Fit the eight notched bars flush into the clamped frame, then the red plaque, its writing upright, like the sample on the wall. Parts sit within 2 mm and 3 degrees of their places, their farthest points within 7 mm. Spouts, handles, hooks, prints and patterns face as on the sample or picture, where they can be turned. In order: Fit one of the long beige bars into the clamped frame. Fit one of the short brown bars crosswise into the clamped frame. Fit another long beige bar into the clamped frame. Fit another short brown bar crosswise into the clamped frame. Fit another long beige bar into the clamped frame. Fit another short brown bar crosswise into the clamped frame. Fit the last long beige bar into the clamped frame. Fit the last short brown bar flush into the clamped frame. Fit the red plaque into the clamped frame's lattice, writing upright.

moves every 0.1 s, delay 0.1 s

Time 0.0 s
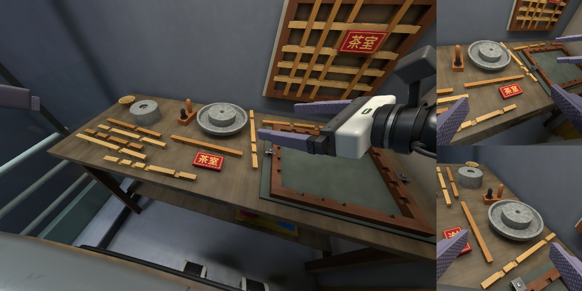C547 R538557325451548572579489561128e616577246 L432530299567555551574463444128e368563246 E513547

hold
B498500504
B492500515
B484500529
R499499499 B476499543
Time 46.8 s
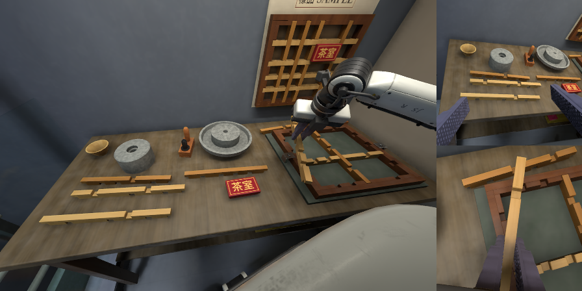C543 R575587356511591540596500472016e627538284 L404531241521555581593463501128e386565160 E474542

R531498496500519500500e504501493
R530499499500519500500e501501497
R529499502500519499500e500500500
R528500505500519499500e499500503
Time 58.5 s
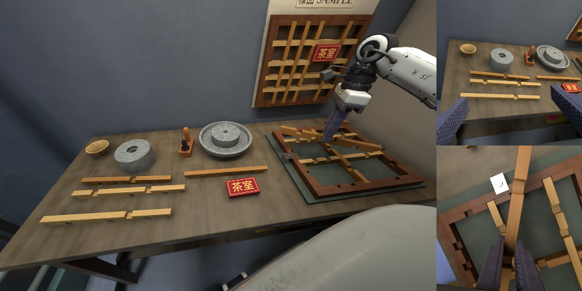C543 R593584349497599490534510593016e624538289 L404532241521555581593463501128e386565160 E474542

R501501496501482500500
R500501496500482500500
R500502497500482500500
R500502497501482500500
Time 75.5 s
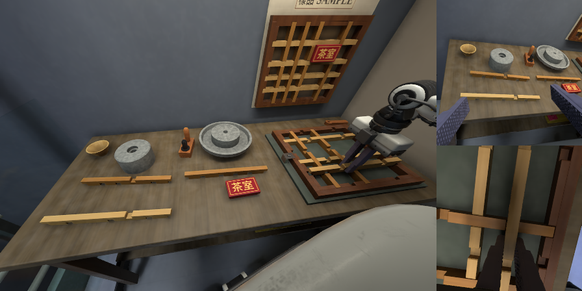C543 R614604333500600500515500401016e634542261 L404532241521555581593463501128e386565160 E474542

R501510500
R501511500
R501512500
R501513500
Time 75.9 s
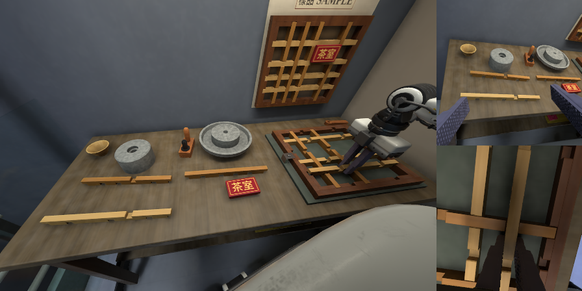C543 R614606333500600500515501401016e634542261 L404532241521555581593463501128e386565160 E474542

R501516500e500504499
R501519500
hold
hold
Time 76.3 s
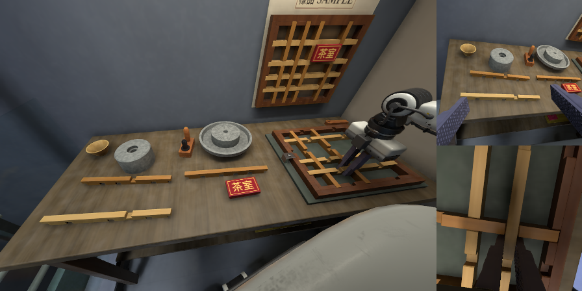C543 R614609333502600500515500401016e634542261 L404532241521555581593463501128e386565160 E474542

hold
R499503500
R499501500499500502517
R499500500
hold
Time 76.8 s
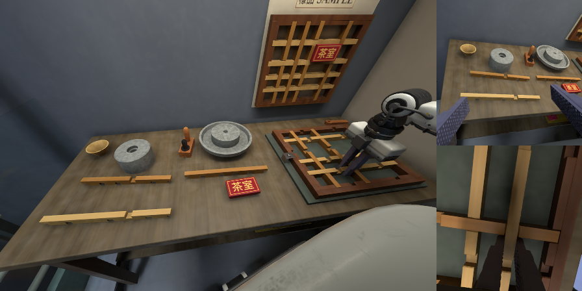C543 R614609333502600500515500401016e634542261 L404532241521555581593463501128e386565160 E474542

R499500500500500501500
hold
hold
R500498500
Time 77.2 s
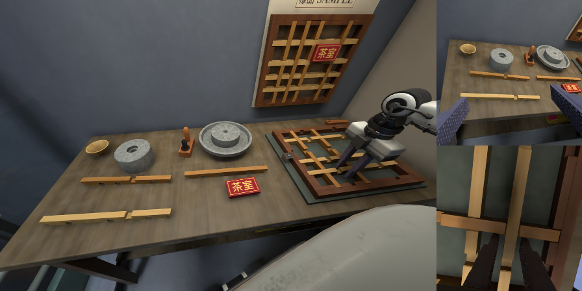C543 R614609333501600500515500401033e634542261 L404532241521555581593463501128e386565160 E474542

R498488500500499500500
R493478499500496500500
R480476499500490500500
R468479499500485500500
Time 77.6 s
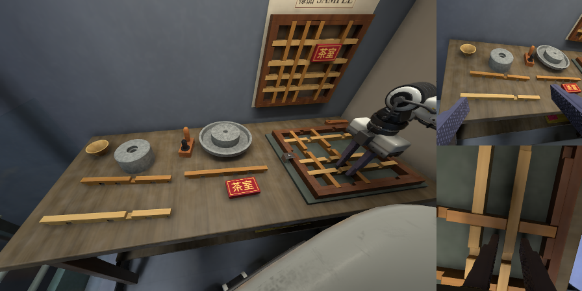C543 R612604333501600500517500402033e634542261 L404532241521555581593463501128e386565160 E474542

R463484499499483500500
R462489498499482500500
R461492498500482501500e495500519
R461493498500482501500e495501520
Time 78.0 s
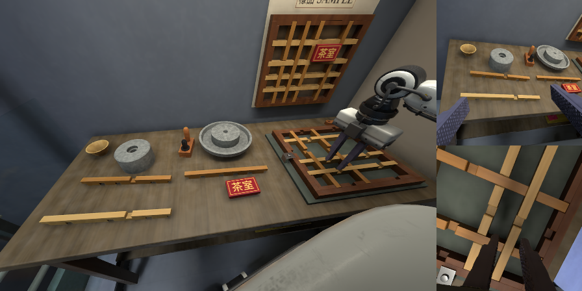C543 R597596332501600500541500409033e633541267 L404532241521555581593463501128e386565160 E474542

R462494498500482500500
R462495498499482500500
R462495499499482501500
R462496499500482501500
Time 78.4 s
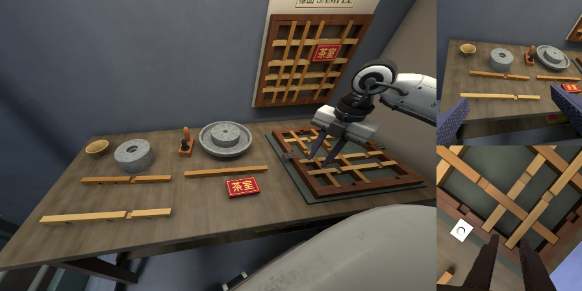C543 R580593331501600500565499424033e630540277 L404531241521555581593463501128e386565160 E474542

R462497498500482501500
R462497498500482500500
R462497499500482500500
R462497499500482501500
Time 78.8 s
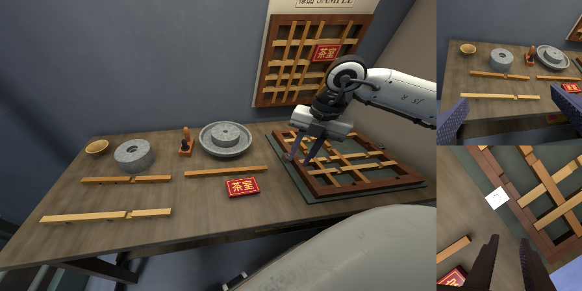C543 R563592331501600501583499445033e624538290 L404531241521555581593463501128e386565160 E474542

R462497498500482501500
R462498498499482500500e477492528
R461499498499482500500
R461499499500482501500
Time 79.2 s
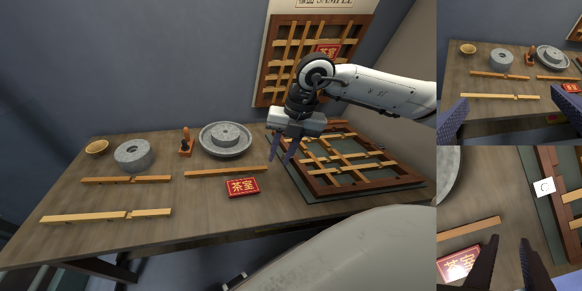C543 R546590330501600500595499470033e614536303 L404531241521555581593463501128e386565160 E474542

R462499498500482501500
R463499499500482501500
R462499499500482501500
R462500498500482501500
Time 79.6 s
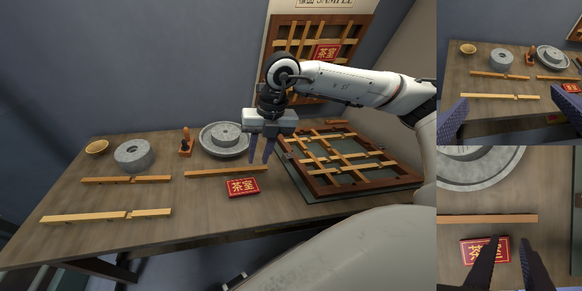C543 R529590329501600500600499498033e602533314 L404532241521555581593463501128e386565160 E474542

R462500498500482500500
R462500499500482500500
R461500499500482501500e465495514
R462501498500482501500
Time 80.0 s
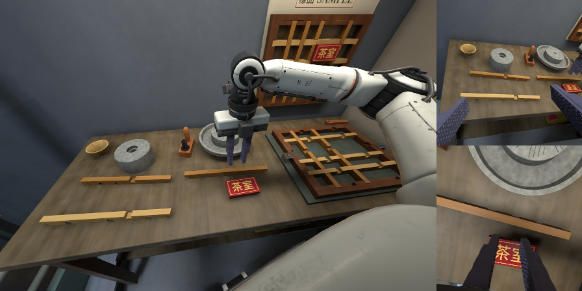C543 R512590328501600500597499526033e586532323 L404532241521555581593463502128e386565160 E474542

R462501498501482501500
R462501499500482501500
R462501499500482501500
R462502498500482500500
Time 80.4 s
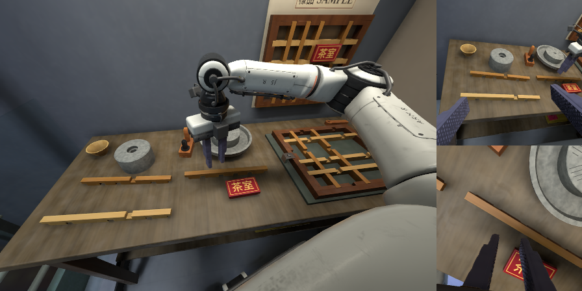C543 R495590327500600500586500551033e570531327 L404532241521555581593463501128e386565160 E474542

R462502498500482500500
R462502498501482501500
R462502499501482501500
R462503499500482501500
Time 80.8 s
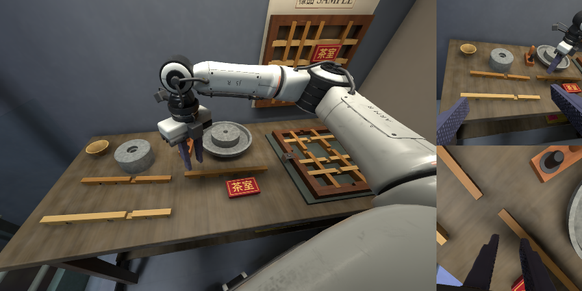C543 R478591326501600500568500573033e553532328 L404532241521555581593463502128e386565160 E474542

R462504498500482501500
R462504498500482501500
R462504499500482500500
R462504499501482500500
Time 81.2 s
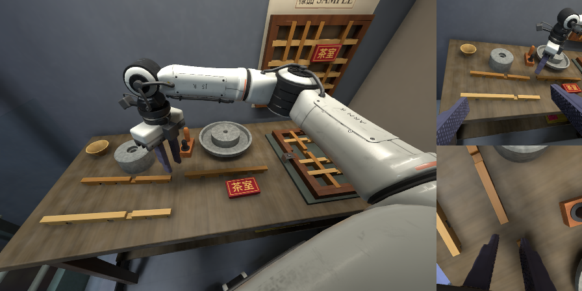C543 R461593326500600499545500589033e536532326 L404532241521555581593463502128e386565160 E474542

R462505498501482501500
R463507498500482501500
R463509499500482501500
R464510499501483501500
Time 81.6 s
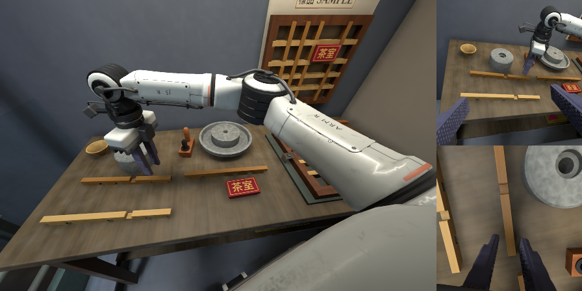C543 R445595325501600499519501598033e519533319 L404532241521555581593463502128e386565160 E474542

R471513499501486501500
R479514499501490501500
R489510500501495501500
hold
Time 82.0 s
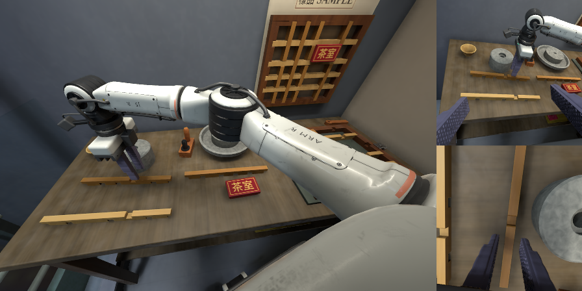C543 R432601324501600500498500600033e505536309 L404532241521555581593463502128e386565160 E474542

R499500501500500500500
hold
hold
R500511500
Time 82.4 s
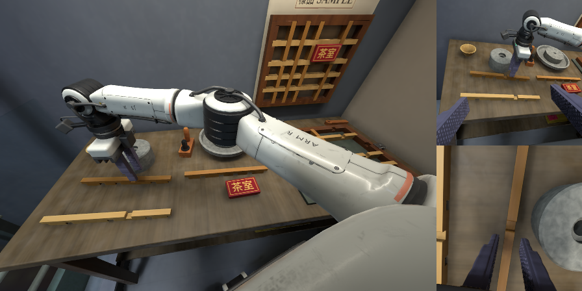C543 R431602324501600500496500600033e504536308 L404532241521555581593463501128e386565160 E474542

R500522500
R500525500
R499520500
R500511500
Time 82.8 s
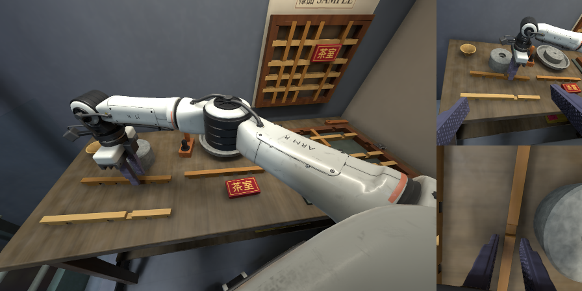C543 R431609324501600500496500600033e504540308 L404532241521555581593463501128e386565160 E474542

hold
R500500500
R499500500500500500467
hold
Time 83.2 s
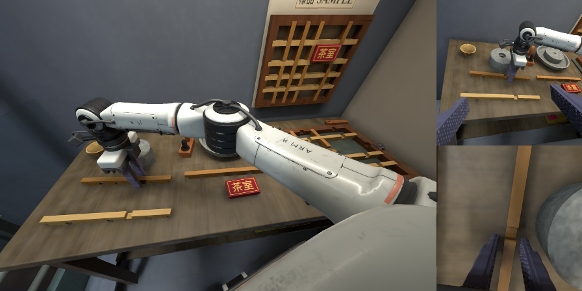C543 R431612324500600500496500600033e504542308 L404532241521555581593463501128e386565160 E474542

hold
hold
hold
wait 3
R501486500
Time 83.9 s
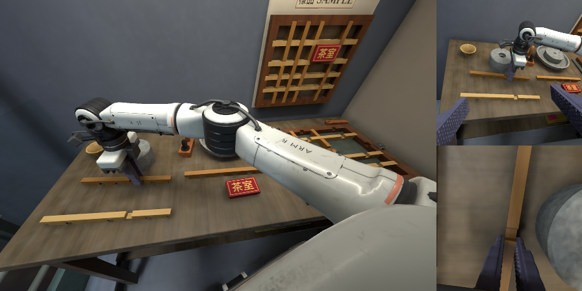C543 R431612324501600500496500600016e504542308 L404532241521555581593463501128e386565160 E474542

R502472499
R508460497500504500500
R515456493500509500500
R524458490500513500500
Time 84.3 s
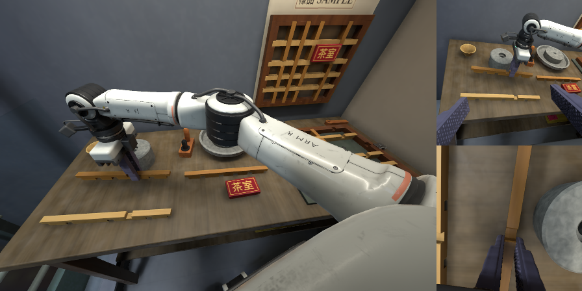C543 R432601324500600500499500600016e506536310 L404532241521555581593463501128e386565160 E474542

R530466488499517500500
R533473488499519500500
R533479487499519499500
R533484488499519499500
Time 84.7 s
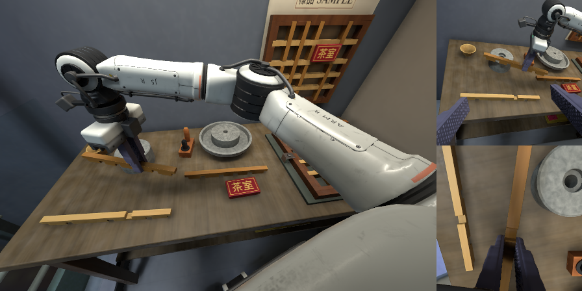C543 R444585319499600501523499597016e519528318 L404532241521555581593462501128e386565160 E474542

R533487489499519499500
R533489490499519499500
R533490490499519500500
R533492491499519500500
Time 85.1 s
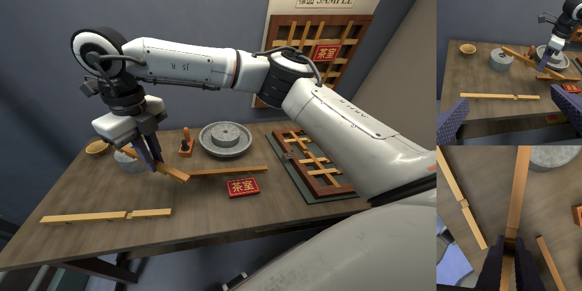C543 R459579314500600501550500587016e532525323 L404532241521555581593462501128e386565160 E474542

R532493492499519499500
R532494492499519499500
R532494493500518499500
R532495494500518499500
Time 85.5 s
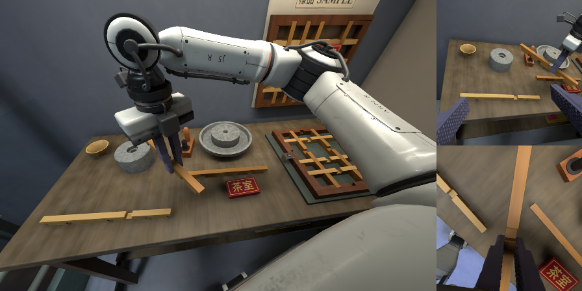C543 R473576310500600500573500569016e546523326 L404532241521555581593462501128e386565160 E474542

R532496494500519500500
R532497495499519500500e531495499
R532497496499519499500
R531497496500518499500
